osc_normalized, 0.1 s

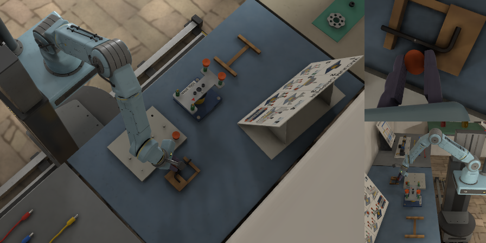R 49 -635 832, 29 -46 -84, -86 -52 -1, 24. Base. Camera -267 -945 2387, 28 25 -93, 70 -72 2

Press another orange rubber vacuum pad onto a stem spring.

[0.000, 0.000, 0.000, 0.000, 0.000, 0.000, 1.00, 0.000, 0.000, 0.000]
